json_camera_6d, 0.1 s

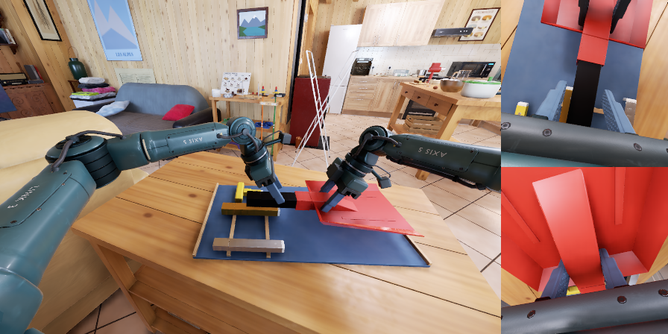R 210 99 530, -42 76 49, -4 52 -85, 42. L 79 70 520, 50 76 43, -5 51 -86, 52. Base. Camera 435, 0 -86 -50
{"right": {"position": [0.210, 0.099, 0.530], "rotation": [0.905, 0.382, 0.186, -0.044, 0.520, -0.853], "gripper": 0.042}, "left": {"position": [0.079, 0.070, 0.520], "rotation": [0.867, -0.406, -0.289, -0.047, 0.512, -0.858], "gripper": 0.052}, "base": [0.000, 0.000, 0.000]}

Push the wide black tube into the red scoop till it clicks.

{"right": {"position": [0.251, 0.099, 0.528], "rotation": [0.905, 0.382, 0.186, -0.045, 0.520, -0.853], "gripper": 0.032}, "left": {"position": [0.049, 0.053, 0.514], "rotation": [0.868, -0.404, -0.289, -0.048, 0.511, -0.858], "gripper": 0.052}, "base": [0.000, 0.000, 0.000]}
